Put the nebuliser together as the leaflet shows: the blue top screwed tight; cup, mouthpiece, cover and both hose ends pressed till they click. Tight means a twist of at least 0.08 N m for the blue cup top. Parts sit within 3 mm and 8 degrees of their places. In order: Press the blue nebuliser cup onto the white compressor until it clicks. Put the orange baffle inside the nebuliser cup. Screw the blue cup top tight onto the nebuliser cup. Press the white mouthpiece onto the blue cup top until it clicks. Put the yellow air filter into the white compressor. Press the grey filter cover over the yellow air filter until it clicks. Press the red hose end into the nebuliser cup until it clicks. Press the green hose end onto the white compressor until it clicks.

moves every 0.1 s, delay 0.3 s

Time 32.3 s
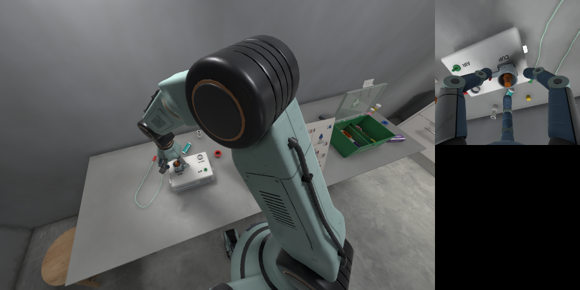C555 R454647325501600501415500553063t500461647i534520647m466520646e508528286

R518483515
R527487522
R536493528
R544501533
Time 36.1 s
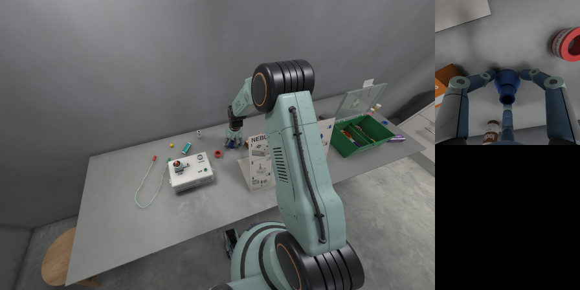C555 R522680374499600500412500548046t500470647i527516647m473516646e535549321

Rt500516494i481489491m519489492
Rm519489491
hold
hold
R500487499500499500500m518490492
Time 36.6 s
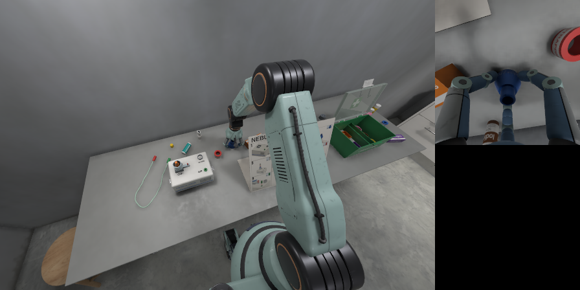C555 R522680374499600500412500548042t500472646i525515646m474515646e535549321

R499472499500497500500
R494460496500493500500
R487453493500487500500
R477453487500478500500
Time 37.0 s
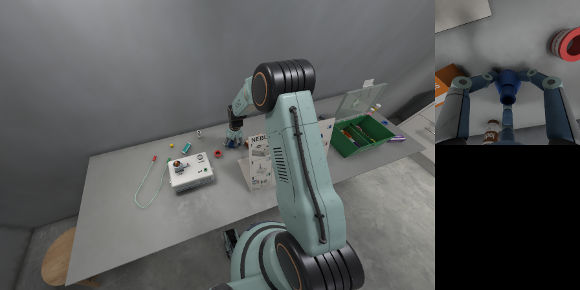C556 R522678373499600500412500547041t500472646i525514646m475515646e535548320

R470458483500470499500
R469467482500465499500
R472475481499464500500
R475481483499464500500
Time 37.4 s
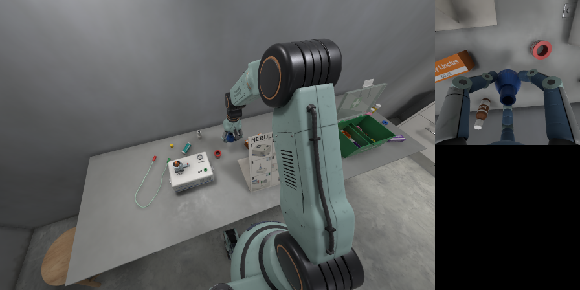C555 R516659370499600500404499528041t500472646i525514646m475515646e534536310

R477485484499464500500
R479487484499464501500
R479488484500463501500
R480489484500463500500
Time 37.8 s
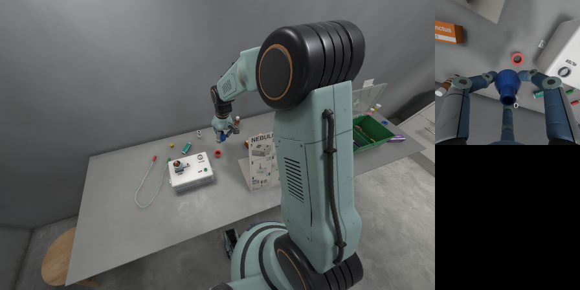C555 R504647362500600501403500474041t500472646i525514646m475515646e531528301

R480491484500464500500
R479492484500464500500
R479492484499464500500
R478492483499464500500
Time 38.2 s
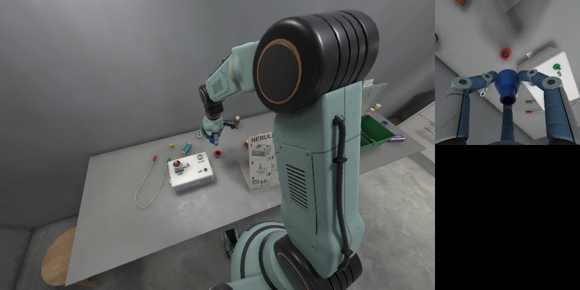C555 R495641355500600500432500427041t500472646i525514646m475515646e528525295

R475493481500464501500i481491492
R473494479500465501500
R469495477500464500500
R462496474500466500500
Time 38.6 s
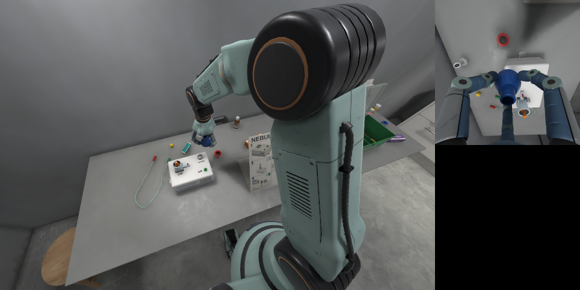C556 R485638347500600500481500402041t500472646i525514646m475515646e526523291

R457497470499468500500
R458499471499476500500
R464502476500485501500
R473505483500491501500
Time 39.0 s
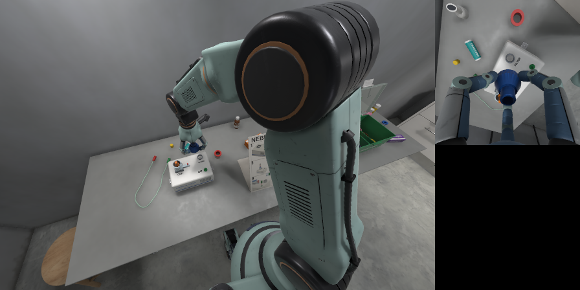C555 R471636337499600500534501406041t500472646i525515646m475515646e521522286

R483508489499495501500
R492506495
hold
hold
